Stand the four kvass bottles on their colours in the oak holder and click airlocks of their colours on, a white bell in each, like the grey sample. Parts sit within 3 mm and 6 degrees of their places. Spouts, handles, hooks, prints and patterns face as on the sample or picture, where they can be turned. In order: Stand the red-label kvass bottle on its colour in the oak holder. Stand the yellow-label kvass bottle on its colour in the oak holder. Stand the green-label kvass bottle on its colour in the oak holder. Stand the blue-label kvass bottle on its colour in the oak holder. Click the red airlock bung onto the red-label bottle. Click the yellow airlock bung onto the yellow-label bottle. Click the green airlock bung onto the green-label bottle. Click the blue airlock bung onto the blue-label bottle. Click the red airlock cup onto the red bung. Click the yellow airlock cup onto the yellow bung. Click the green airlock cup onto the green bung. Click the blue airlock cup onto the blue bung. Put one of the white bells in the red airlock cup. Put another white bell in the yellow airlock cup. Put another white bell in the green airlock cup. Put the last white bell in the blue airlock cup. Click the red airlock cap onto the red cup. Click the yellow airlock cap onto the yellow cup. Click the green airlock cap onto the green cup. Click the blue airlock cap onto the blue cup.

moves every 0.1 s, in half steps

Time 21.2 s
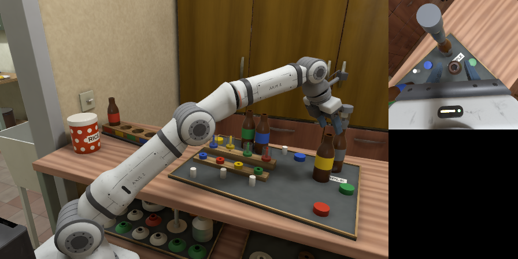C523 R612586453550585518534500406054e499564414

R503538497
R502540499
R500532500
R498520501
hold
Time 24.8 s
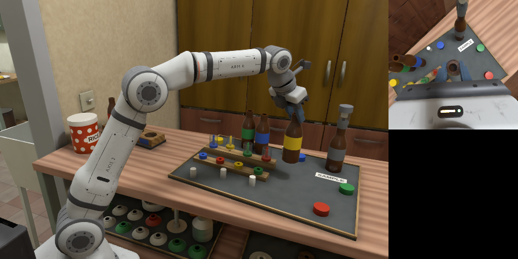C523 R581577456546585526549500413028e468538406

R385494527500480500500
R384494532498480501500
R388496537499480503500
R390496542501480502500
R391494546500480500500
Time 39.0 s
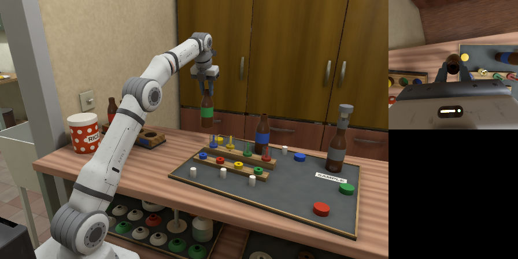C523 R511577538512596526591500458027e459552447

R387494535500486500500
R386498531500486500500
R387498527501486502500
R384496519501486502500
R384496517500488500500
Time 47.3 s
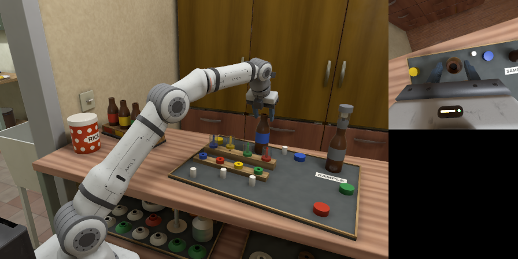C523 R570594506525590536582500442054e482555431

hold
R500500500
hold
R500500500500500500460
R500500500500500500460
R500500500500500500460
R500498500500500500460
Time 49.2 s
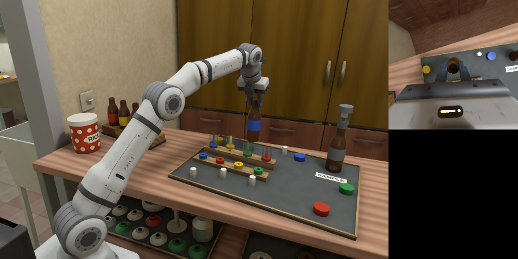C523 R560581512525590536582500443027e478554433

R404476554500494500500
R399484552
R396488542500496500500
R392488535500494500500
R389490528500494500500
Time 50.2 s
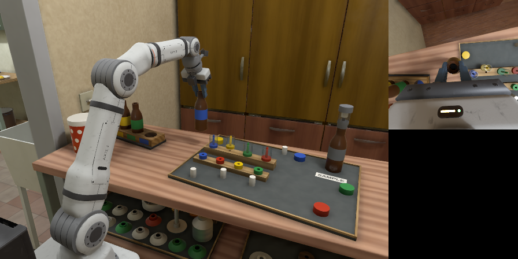C523 R505576529522590538587500450027e448537428

R386488506500496500500
R386488506500494500500
R386490506500494500500
R386492506
R387492508500496500500
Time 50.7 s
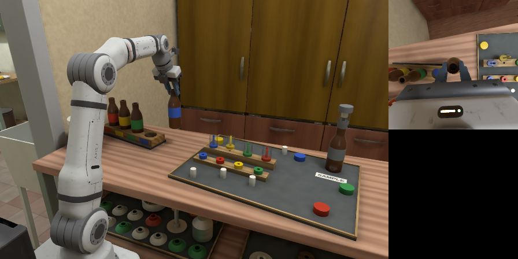C523 R478575530521590539588500453027e436532421

R387494509501494502500
R394502509501494502500
R406510510500496500500
R428524507
R451534505500498500500
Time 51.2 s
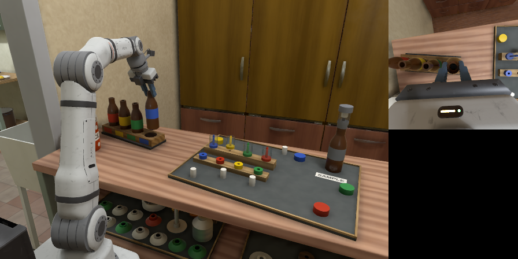C523 R452578533520590540590499456027e429531418

R477534501
R491524499
R499512498
hold
hold
hold
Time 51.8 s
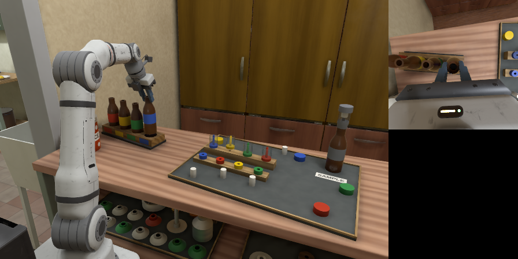C523 R450583533519590540590500457027e428531418

hold
R497500499
R497506497
R497514497
R499520496
R499526498
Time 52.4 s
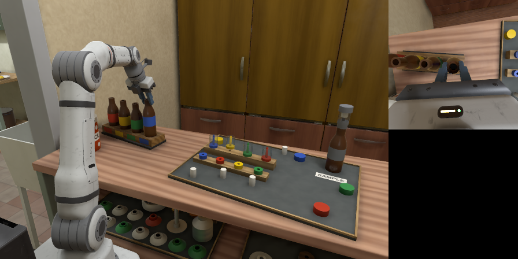C523 R450586533519590540590500457027e428530418

R500530500
R499530498
R499526498
R501520497
R500512500
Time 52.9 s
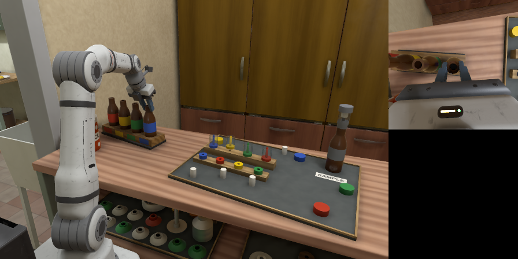C523 R450593533519590540590500457027e428531418

hold
R499502498
hold
hold
R500498500
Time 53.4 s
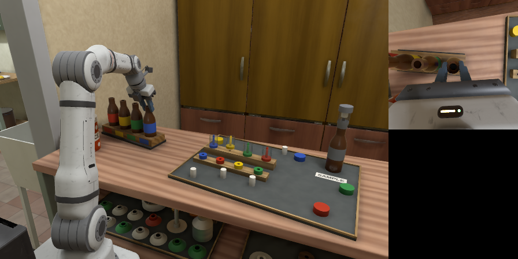C523 R450594533519590540590500457027e428531418

hold
hold
hold
R500500500500500500527
hold
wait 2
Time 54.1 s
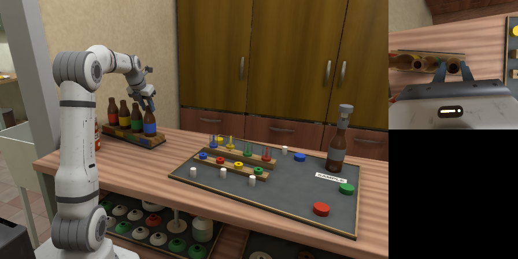C523 R450594533519590540590500457039e428531418

hold
hold
hold
hold
R500480500
R501460497
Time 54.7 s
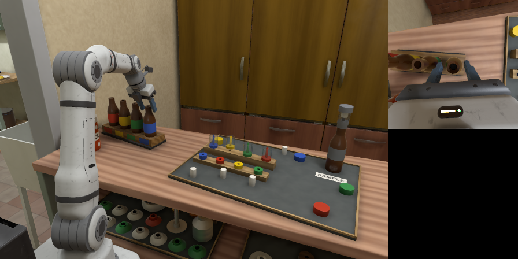C523 R450592533519590540590500457054e428531418

R511440490
R527434479
R555456461498502501500
R578488443
R590516433498502501500
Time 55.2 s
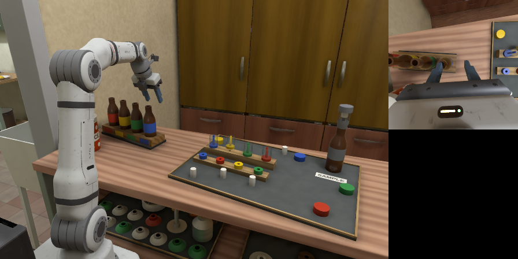C523 R460582525519590539590500456054e430529412

R587528432499502503500
R585536432498504501500
R586538434498504501500
R588538433498504501500
R588538433496504501500
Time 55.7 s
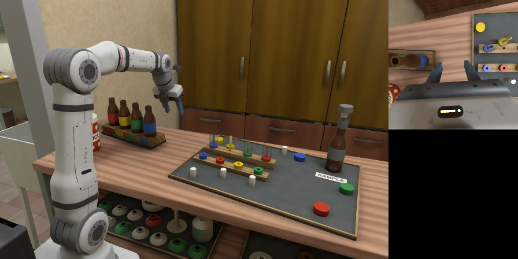C523 R482590508519591537589501454054e432527403

R586538434
R586538436497502499500
R586538434498502501500
R586540434496504501500
R586542434
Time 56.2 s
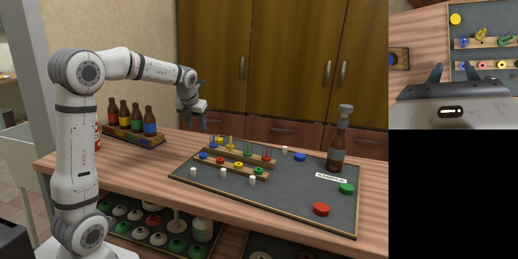C523 R502599493518592535588501453054e436527402

R584544435497504499500
R578546441498504501500
R565550449496504501500
R549554463
R530552476
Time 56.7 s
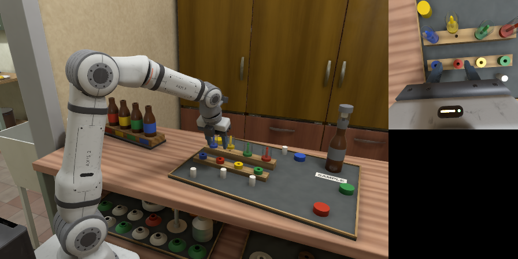C523 R522613477518593532587501450054e443529404

R515540487
R505528496
R500514500
hold
hold
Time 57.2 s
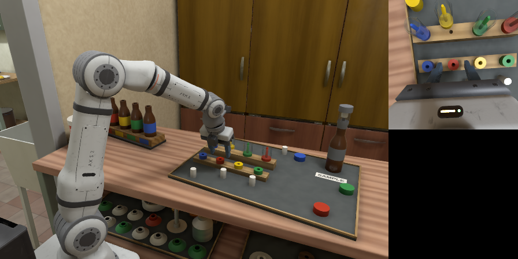C523 R524619476519593532587500450054e446530405

hold
R498518501
R498536501
R497538499
R500526500
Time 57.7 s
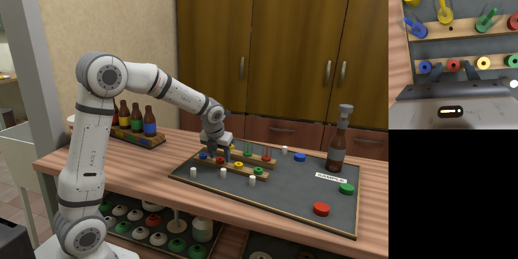C523 R524625476519593532586500450054e447530406

hold
R500504500
hold
hold
R500498500500500500460
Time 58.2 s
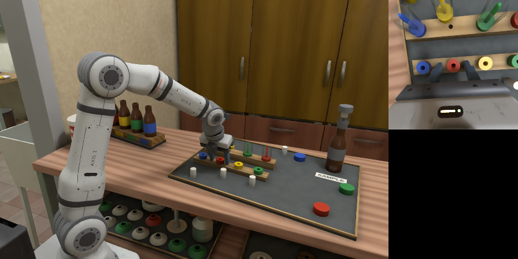C523 R524626476519593532586500450054e448530406

R500498500500500500460
R500498500500500500460
R500500500500500500460
R500500500500500500465
hold
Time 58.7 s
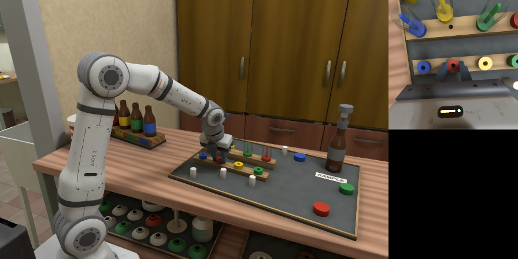C523 R524626476519593532586500450029e448530406

hold
hold
R500480500
R498456501
R493430511
R483420525500498500500
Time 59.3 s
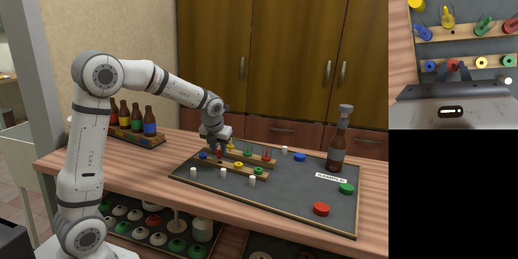C523 R523616477519593532586500450029e445529405

R468422550500494500500
R456430571500488500500
R444446586500486500500
R440460593500486500500
R434470595503486501500
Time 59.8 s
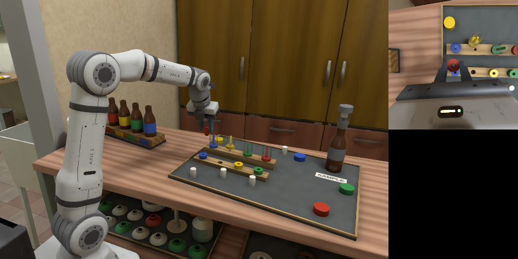C523 R510601497516593533591499459029e442529408

R429472593503484501500
R426474589503484501500
R423474586500484500500
R420474585500486500500
R417474582500486500500
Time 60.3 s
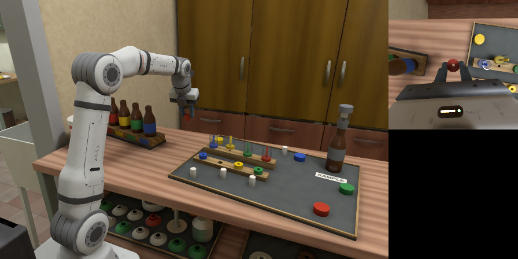C523 R491595519511593535596499471029e441531417

R414474579501486502500
R413474575501484502500
R410474572502484499500
R407472570502486499500
R403472565501486502500
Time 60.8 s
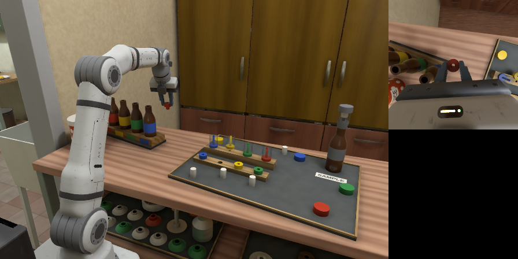C523 R467588538507593537599499484029e437535427

R403474563501484502500
R402476560500484500500
R398474554500486500500
R397472551500486500500
R396474549503486501500
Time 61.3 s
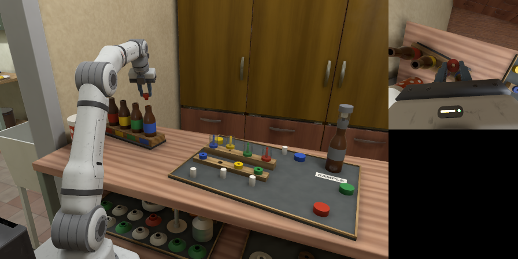C523 R444582552502593537600499495029e431540439

R395474545503484501500
R392474542501484502500
R390476536500486500500
R389480534500486500500
R394486528500484500500
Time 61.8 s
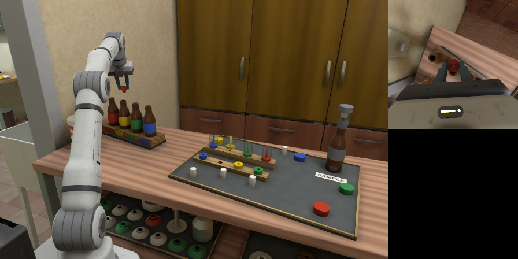C523 R414575563497593537599500510029e422549452

R403498525501486502500
R425516520501492502500
R446528514
R473530507
R490524501
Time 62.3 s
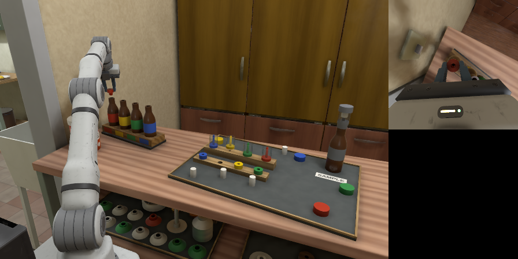C523 R399579567494593537599500515029e415555458

R501514497
hold
hold
hold
R500502500
R501508497
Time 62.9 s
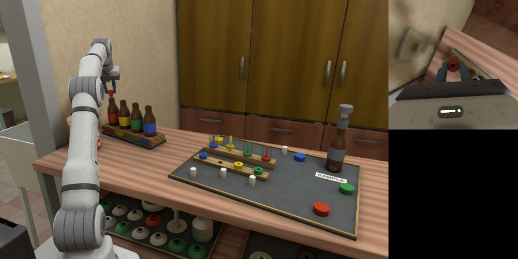C523 R399581567494593537599500515029e415554457

R501514497
R501516497
R499516498
R500514500
R500516500
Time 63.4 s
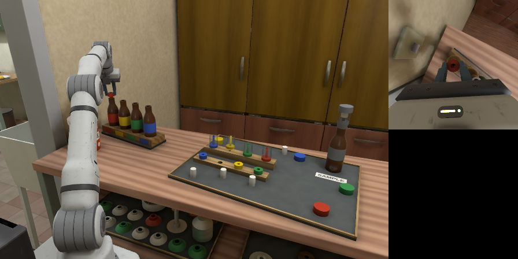C523 R399584566494592538599500515029e415552455

hold
hold
R501524502
R499536504
R499542504
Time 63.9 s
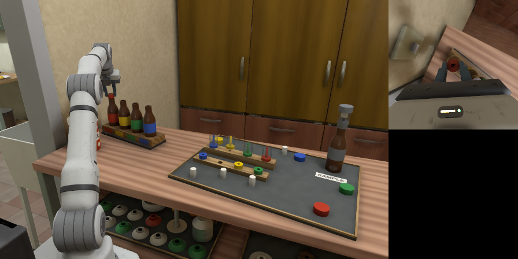C523 R399585566494592539599500515029e415551454

R499544504
R499546504
hold
hold
R501522504
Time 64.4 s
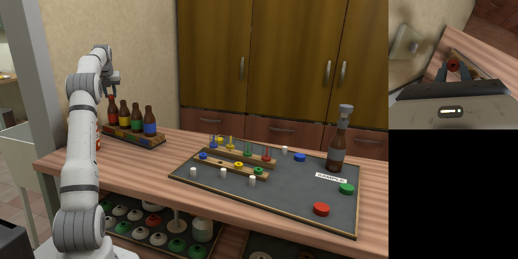C523 R399586566494592540599500515029e415550454

R501508504
R499502504
R500496500
hold
hold
